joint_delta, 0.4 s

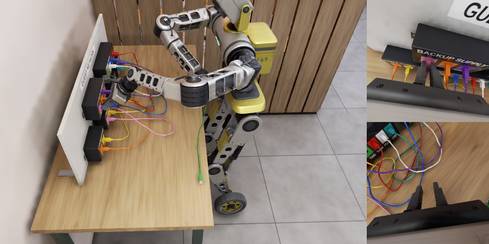R joints 94 -15 -118 112 -103 106 -5, 294 -22 69, 50 -50 -71, -72 -69 -1, 27. L joints 108 41 -116 99 -122 49 -111, 604 177 187, 70 -7 -71, -10 -99 0, 11. Torso joints 441. Base. Camera 404 1137 1039, -9 -69 -72, -99 13 0

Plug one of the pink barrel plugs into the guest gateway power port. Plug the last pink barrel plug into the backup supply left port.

R524554462561609460663500 L501507500512485501511489 B501500499
